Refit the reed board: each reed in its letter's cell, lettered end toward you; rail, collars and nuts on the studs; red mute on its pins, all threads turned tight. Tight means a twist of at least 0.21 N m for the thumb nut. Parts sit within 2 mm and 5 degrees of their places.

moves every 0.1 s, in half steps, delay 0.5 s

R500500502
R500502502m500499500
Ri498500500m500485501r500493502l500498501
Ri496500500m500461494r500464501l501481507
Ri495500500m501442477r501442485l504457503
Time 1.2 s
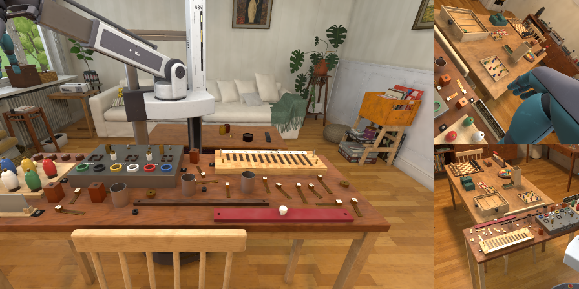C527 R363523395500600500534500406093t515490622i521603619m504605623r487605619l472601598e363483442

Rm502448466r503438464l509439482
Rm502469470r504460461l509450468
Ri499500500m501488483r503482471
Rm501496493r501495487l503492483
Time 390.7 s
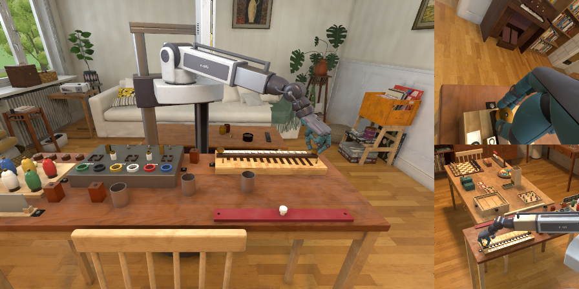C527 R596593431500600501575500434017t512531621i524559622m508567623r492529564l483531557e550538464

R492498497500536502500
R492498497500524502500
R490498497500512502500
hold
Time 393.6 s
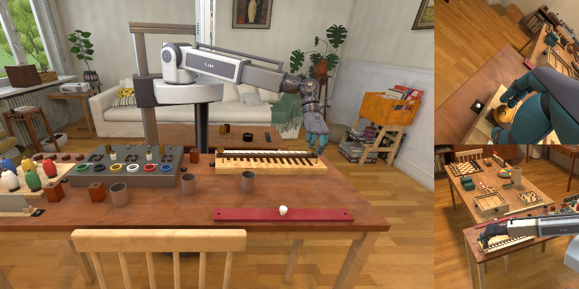C527 R596593430501600500507500400037t513521622i523573623m506573623r491531578l482532570e566538473

Rt500499500i500501500m500501500
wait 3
R496476500
R491454491t501498500i500501500m500501500
R471458461t501495500i500505500m500505500
R448474429500502500500t500492500i500508500m500508500
R433488410t500492500i500508500m500508500
R430496406500502500500t500495500
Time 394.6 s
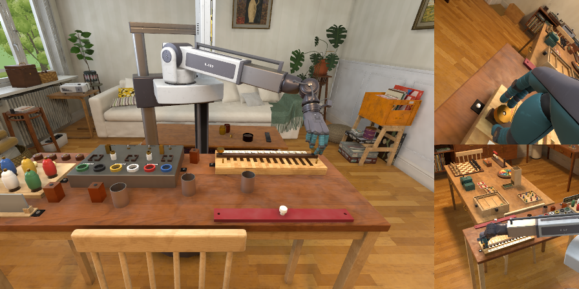C527 R596593430500600500507500400036t514522622i524573623m506573623r491532578l482532570e566538473

R428500404500502500500
R428500402
R428500402498502500500
R428500402498504500500
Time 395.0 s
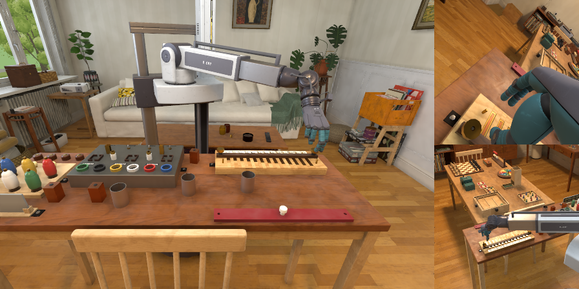C527 R588585419501600500506500400047t515517622i524579623m506579623r491532578l482532570e561531466

R428500402
R428500402
R428502402498502502500
R432506406498504500500
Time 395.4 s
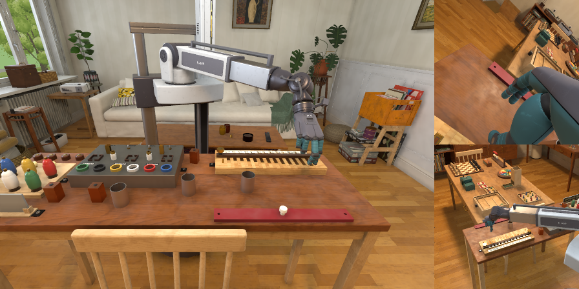C527 R574585398500600501506501400054t515513622i524582623m507582623r491532578l482532570e549531448

R439528419
R451552436
R471560463
R489552487
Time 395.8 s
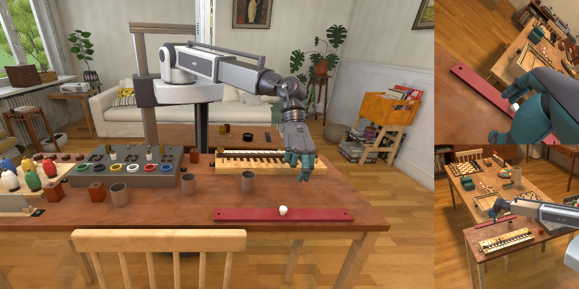C527 R559585376500600501504501400054t515513622i524582623m507582623r491532578l482532570e537531429

R496530500
hold
hold
hold
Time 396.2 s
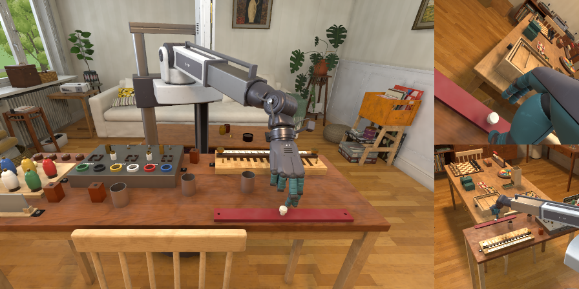C527 R548592359501600501502501400054t515513622i524582623m507582623r491532578l482532570e528536413

R500520502500502500500
R502538502
R502542502
R500534502
R498520502
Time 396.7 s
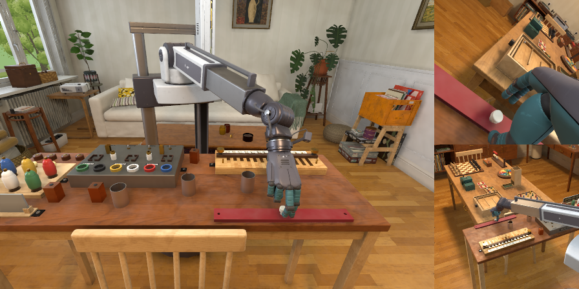C527 R547598359501600500502500400054t515513622i524582623m507582623r491532578l482532570e527542411

hold
hold
Rt500504500i500497500m500497500
Rt500506500i500495500m500495500
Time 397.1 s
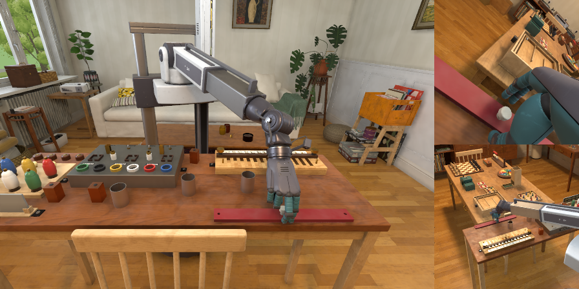C527 R547604359501600500501500400054t515513622i524582623m507582623r491532578l482532570e528547411

Rt500505500
Ri500495500m500495500
Ri500495500m500495500
Ri500495500m500495500
Rt500501500i500494500m500495500
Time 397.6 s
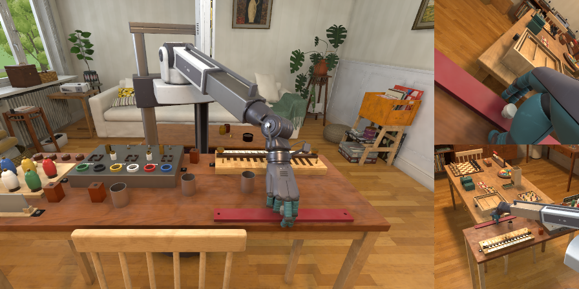C527 R547606359500600500501500400051t515515622i524581623m506581623r491532578l482532570e528549411

Rt500503500i500494500m500495500
Rt500505500i500494500m500495500
Rt500502500i500498500m500499500
Rt500508498i500497499m500498499r500499497l501500498
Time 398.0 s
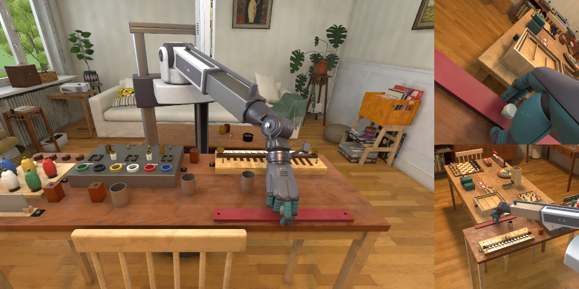C527 R547606359500600500501500400041t515518622i524575623m506575623r491532578l482532570e528549411

Rr500499496l501499496
Rt500510498i499494499m500495499r500499496l502499496
Rr500499496l501499496
Rt501509499r500499496l501499496
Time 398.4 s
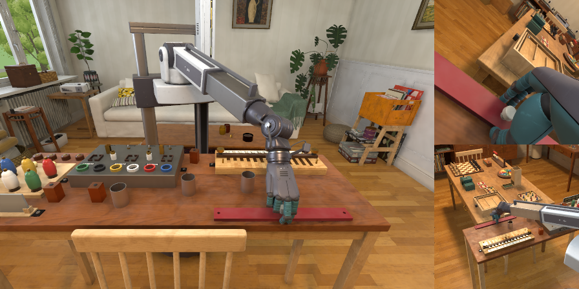C527 R547606359501600500501500400037t515518623i524570623m507571623r491532578l482532570e528549411

Rr500499496l501499496
Rr500499496l501500497
R498488502r500499496l501500498
R498466502
R499442510r500500496l500500499
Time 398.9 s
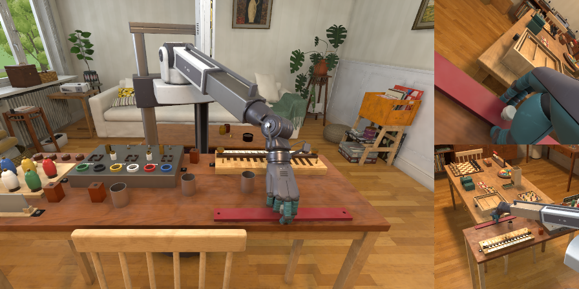C527 R547606359500600500501500400036t515519622i524570623m507571623r491531575l483531566e528549411

R500424524500500502500
R502424546
R504444573
R504468591500502502500
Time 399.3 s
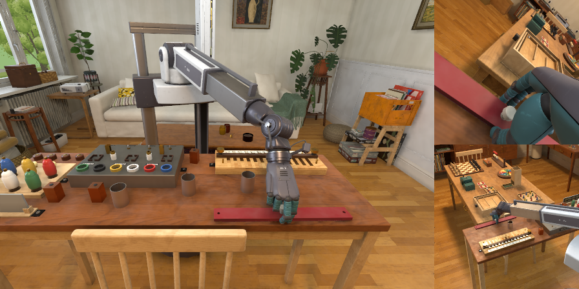C527 R547605359501600500501500400036t515519622i524570623m507570623r492529571l483531561e528548411

R506488597
R508498599502500502500
R506502601
R506500601502500502500
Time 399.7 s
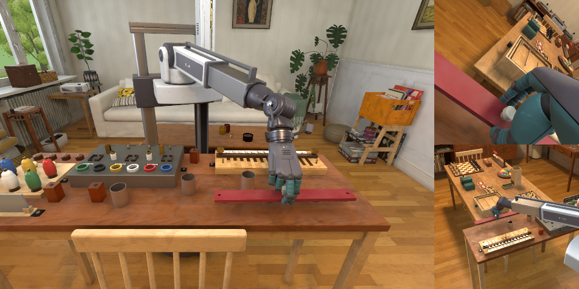C527 R548591364500600500501500400036t515519622i524570623m507570623r492529568l483531560e528536416

R506500601
R508500599502500502500
R506500597
R505508581
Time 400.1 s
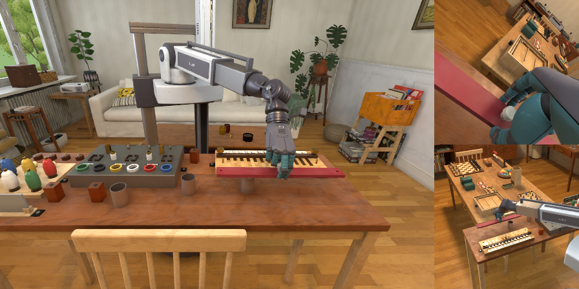C527 R549587384498600500501500400036t515519622i524570623m507570623r492529568l483531560e528533435

R502518550
R500520524
hold
R500502504
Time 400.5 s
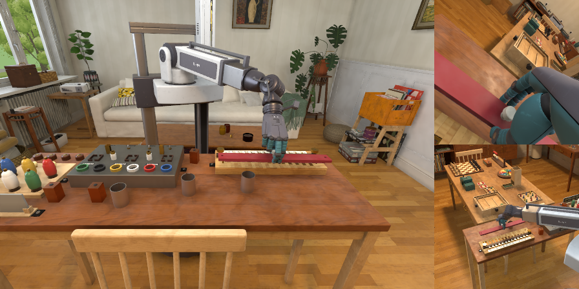C527 R550587405497600500501500400036t515519622i524570623m507570623r492529568l483531560e528532455

hold
hold
R496506500500500498500
R496510500501500494500
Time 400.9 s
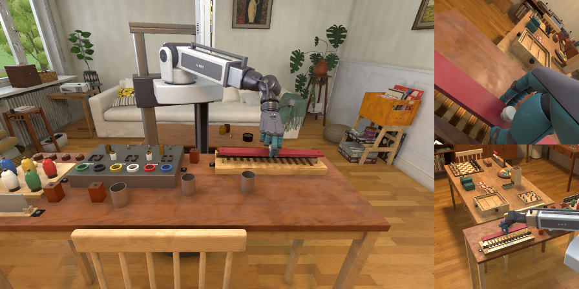C527 R551590417497600500500500400036t515519622i524570623m507570623r492529568l483531560e528535465

R496512500501500492500
R496510500499500492500
R496508500
R498506500
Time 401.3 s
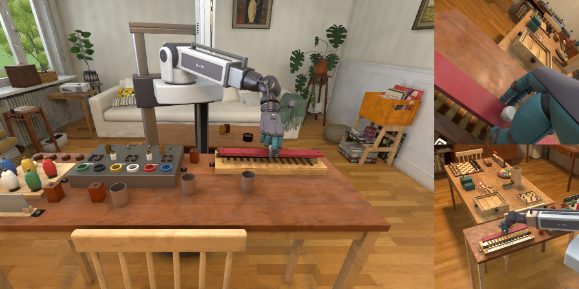C527 R551590418497600501501501400036t515519622i524570623m507570623r492529568l483531560e528535466

R498504500
R498504500
R498504502500500498500
R498506502
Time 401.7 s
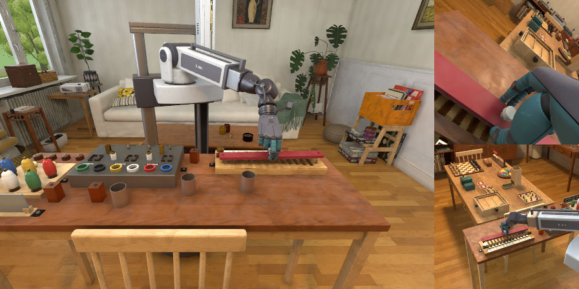C527 R551593417502600501501501400036t515519622i524570623m507570623r492529568l483531560e526537465

R498506502
R498508502
hold
hold
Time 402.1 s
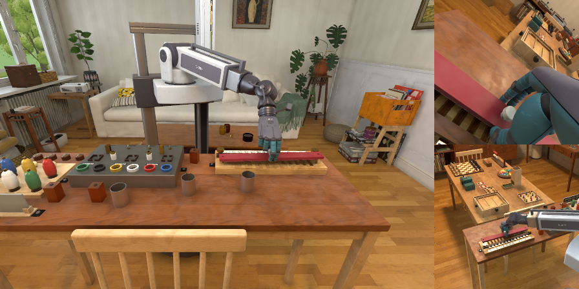C527 R551594417502600500501500400036t515519622i524570623m507570623r492529568l483531560e526538465

hold
R498500502500498502500t502510498m499495498r500500497
R500502502
R500504502500500502500
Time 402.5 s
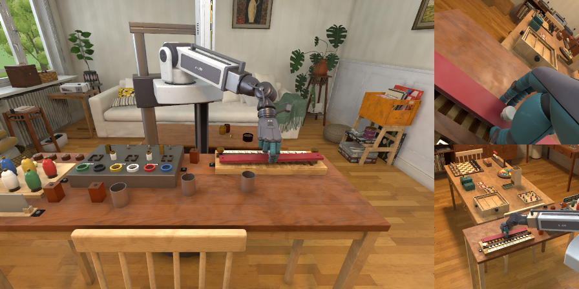C527 R551595417503600501501501400036t515519622i524570623m507570623r492529568l483531560e526539465

hold
R498502500500502502500
R498504500
R498504502500500502500
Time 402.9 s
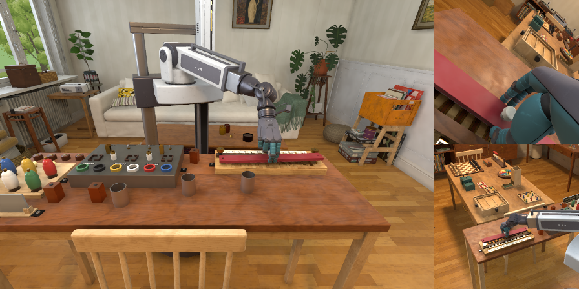C527 R551595417502600501501501400036t516519622i524570623m506570623r492529568l483531560e526539465

hold
R500504502500500502500
hold
R498504502500500502500
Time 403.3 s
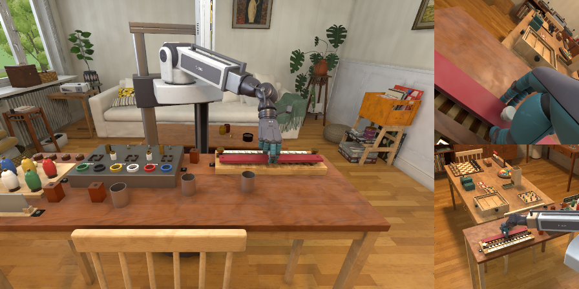C527 R551596417501600500501500400036t516519622i524570623m506570623r492529567l483531559e527540465

hold
hold
hold
R498504502
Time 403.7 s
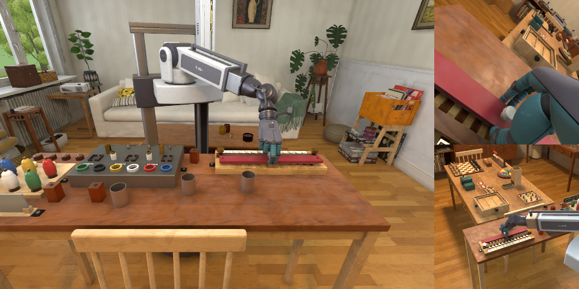C527 R551597417499600500501500400036t516519622i524570623m506570623r492529567l483531559e527540465

R498508502502498498500t500507498i500496499m500497499r500500499
R498508500t500502500i500499500m500499500
R498502496t500499500i500501500m500501500r499500500l500500499
R498500498r499500500l500500499
Ri500501500m500501500r500500499l500500501
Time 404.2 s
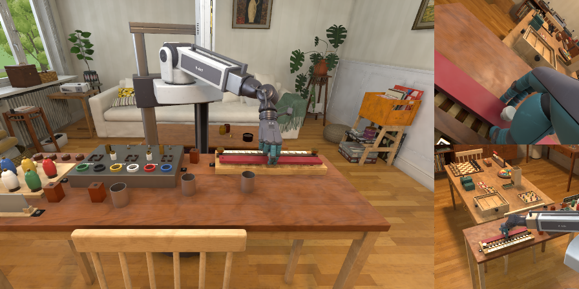C527 R551597417498600500501500400036t516519622i524570623m506570623r492529567l483531559e528541465

Rt501500500i500502500m500502500r501500500l500500501
Rt500498500i500503500m500504500
Rt500495500i500507500m500507500r500500503l500500502
Rt500496499r499501507l500501505
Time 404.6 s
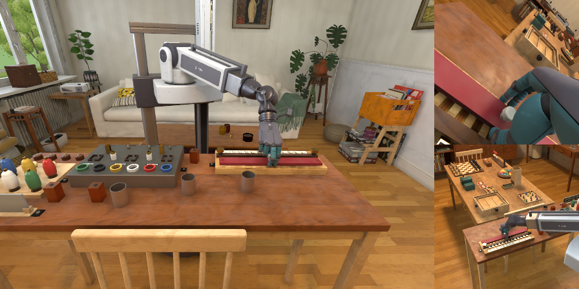C527 R551598416499600501502501400039t515517623i524571623m506571623r492529567l482530559e527541464

Rt499499500l500501507
Rt499501500r499502507l500502507
R498490502t499501500l500501506
R498468502r500501503
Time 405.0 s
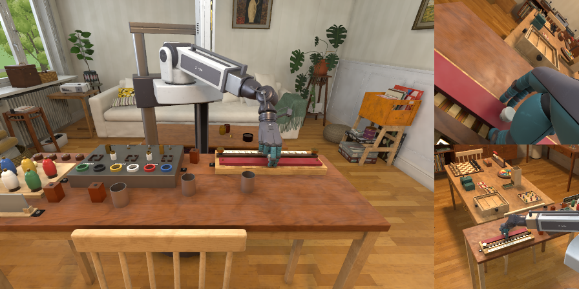C527 R551598416499600501502501400043t516516623i524573623m506574623r492529567l482530559e527541464

R496440500502498502500t500501500l500500503
R493412493510492505500t500501500
R487394487519484508500
R480388480529474512500l500501501
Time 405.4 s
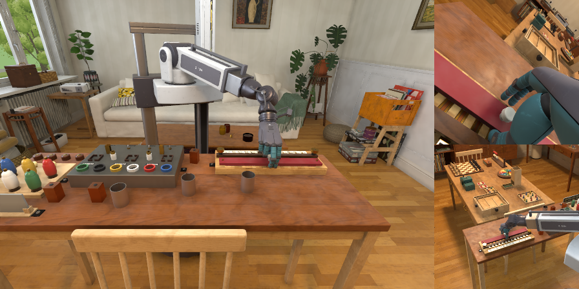C527 R551598416499600501502501400049t515515622i524578623m506579623r491531576l482532567e527541464

R478390478535468517500
R478392478535468519500
R480404480531472519500
R483428485523478516500
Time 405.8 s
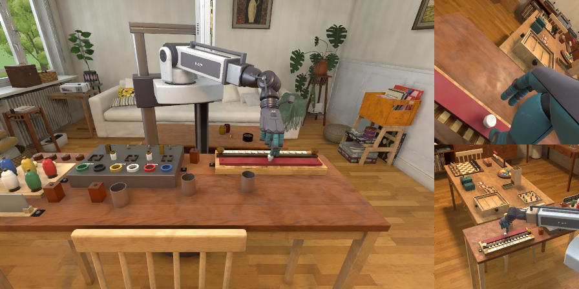C527 R550583415496600506506506400048t515516622i524578623m506579623r491531578l482532570e527531462

R489454491515486511500
R494480498
R498494500502498502500
hold
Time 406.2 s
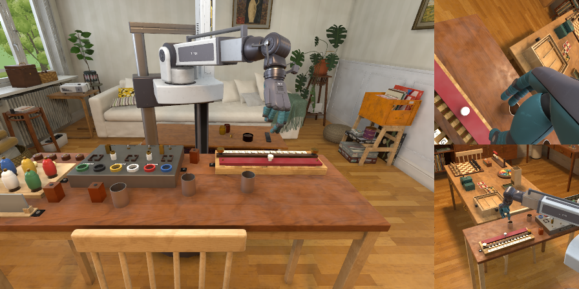C527 R545560411481594526525531408048t515516622i524578623m506579623r491531578l482532570e526507448

hold
hold
hold
hold
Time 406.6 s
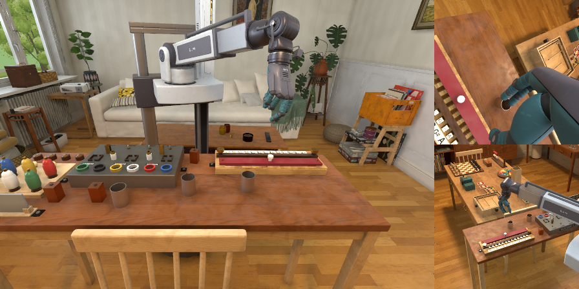C527 R543551410472590533530541414048t515516622i524578623m506579623r491531578l482532570e528497440

hold
hold
hold
hold
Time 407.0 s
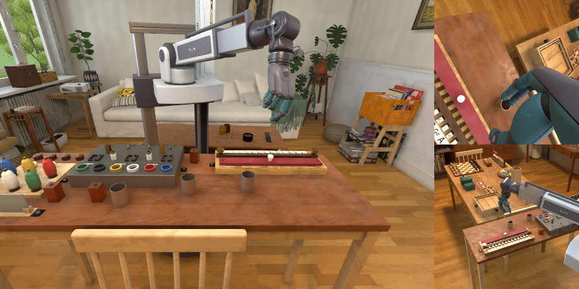C527 R543551410471590533530541414048t515516622i524578623m506579623r491531578l482532570e528497439

hold
hold
hold
hold
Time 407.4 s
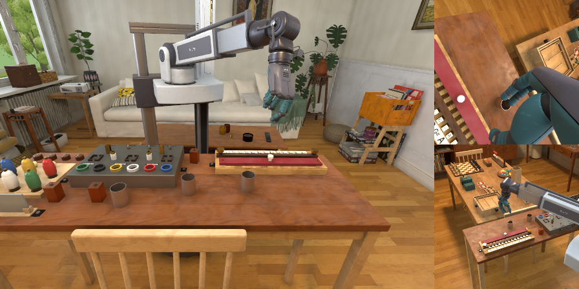C527 R543551410471590533530541414048t515516622i524578623m506579623r491531578l482532570e528497439

done
